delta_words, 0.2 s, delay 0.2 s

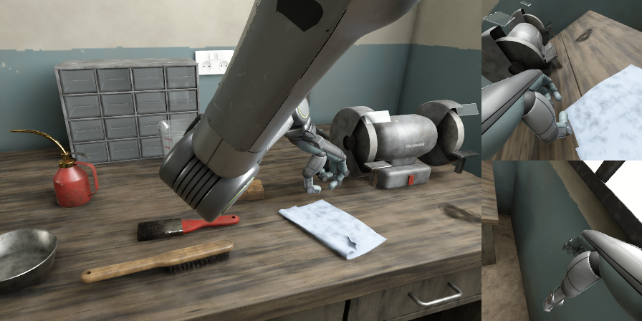R 992 162 307, 0 100 0, 47 0 88, 114, tips 18 -13 147, 25 124 148, 5 125 149, -15 125 145, -33 123 122. L 211 403 743, 0 100 1, -89 0 -46, 15, tips 21 -33 128, 21 -79 129, 7 -52 88, -12 -48 79, -25 -47 71. Camera 435, 0 40 92, 100 -1 0

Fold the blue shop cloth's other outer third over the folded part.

R right 0 tipaway 0 L right 1 down 12 near 1 ccw 4 open 1t500500500i500500500m500500500r500500500l500500500
